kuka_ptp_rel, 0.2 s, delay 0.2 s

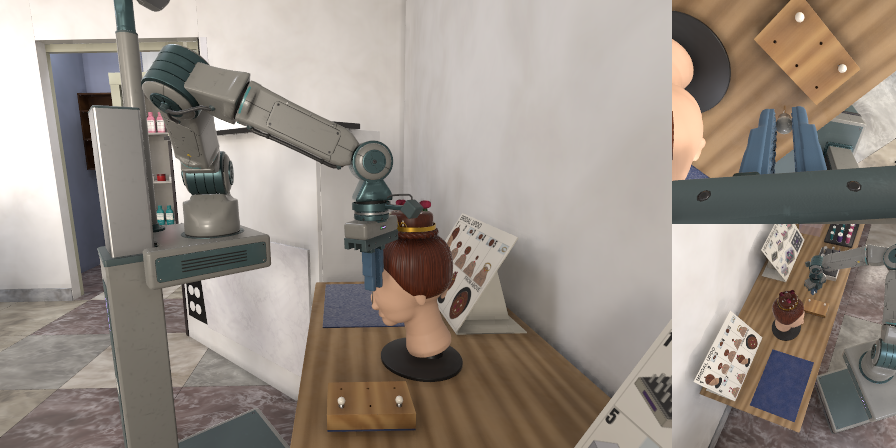R joints 119 62 66 101 115 -62 -135, 191 -511 950, 2 -2 -100, -96 -27 -1, 12. Torso joints 595. Camera -260 -1018 1183, 58 80 -18, 81 -59 -2

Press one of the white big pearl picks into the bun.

PTP_REL {A1 -0.07, A2 -3.53, A3 3.02, A4 -2.45, A5 4.68, A6 -3.96, A7 1.34}
GRIP(0.0)
